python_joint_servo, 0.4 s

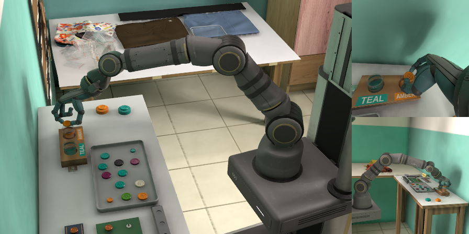R joints 30 32 5 71 18 35 12, 632 -205 59, 30 35 -89, 77 -64 0, 11, tips 15 22 91, 15 55 92, 5 37 55. Torso joints 332. Base. Camera 758 931 847, -30 -76 -57, -93 37 0
arm.servo_j([0.517, 0.561, 0.086, 1.241, 0.315, 0.608, 0.201])
arm.gripper.move(0.011)
arm.move_thumb(0.015, 0.022, 0.091)
arm.move_index(0.015, 0.055, 0.092)
arm.move_middle(0.005, 0.037, 0.055)
torso.move(0.332)
base.move(0.000, 0.000, 0.000)

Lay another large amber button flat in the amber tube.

arm.servo_j([0.516, 0.566, 0.087, 1.260, 0.317, 0.592, 0.198])
arm.gripper.move(0.008)
arm.move_thumb(0.015, 0.024, 0.090)
arm.move_index(0.015, 0.052, 0.091)
arm.move_middle(0.005, 0.037, 0.056)
